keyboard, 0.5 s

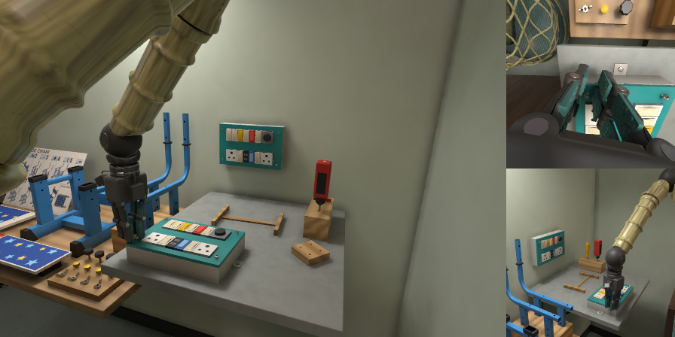R -296 326 611, 0 100 0, 56 0 83, 18. Base. Camera 394, 1 25 97, 100 -3 0

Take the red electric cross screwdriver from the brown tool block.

> r26 x1
